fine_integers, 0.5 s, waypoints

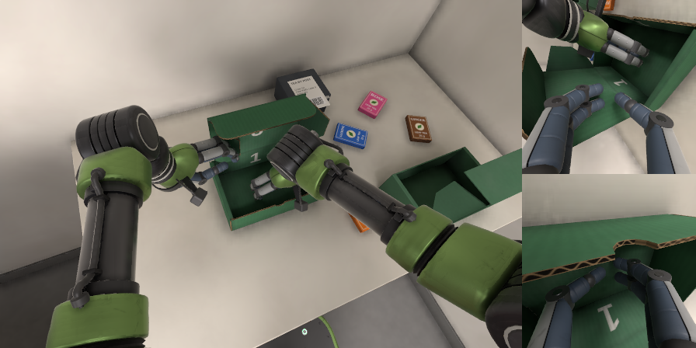R 504 -41 23, 17 39 -91, -16 92 37, 11, tips 0 -13 144, 12 15 147, -12 15 147. L 533 43 148, 27 -78 -56, -18 53 -83, 14, tips 0 17 146, 12 -17 146, -12 -13 146. Base. Camera 245 84 636, 44 -19 -88, -28 -96 6
50405,-4111,2300,-1857,28830,5767,1080,0,-1331,14397,1152,1462,14672,-1151,1456,14650,53347,4275,14762,-4336,26135,-13844,1425,0,1671,14563,1152,-1655,14647,-1152,-1274,14563,0,0,0

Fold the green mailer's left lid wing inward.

50205,-4343,1020,-1849,28890,5808,4458,0,-4699,14985,1152,1466,14714,-1152,1452,14671,57072,2132,14615,-5190,25696,-13677,1664,0,1699,14594,1151,-1574,14684,-1152,-1837,14764,3,-3,0
